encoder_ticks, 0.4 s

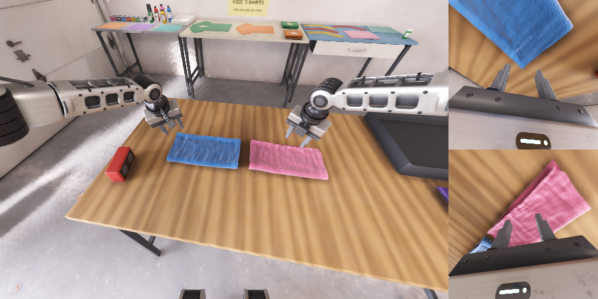R joints 96 42 -119 85 86 -57 -93, 545 -255 99, 23 -1 -97, -64 -76 -14, 49. L joints 85 30 -105 66 85 -56 -118, 614 197 89, 31 -7 -95, -36 92 -19, 52. Torso joints 446. Base. Head 0 48. Camera 119 0 518, 67 0 -74, 0 -100 0
3144,2529,698,3020,3026,1402,988,49,3017,2395,855,2800,3012,1416,708,52,446,0,0,2048,2049,2595

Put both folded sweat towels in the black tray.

3130,2602,701,3014,3073,1408,744,52,3006,2404,864,2801,3038,1401,553,52,446,0,0,2048,2049,2595
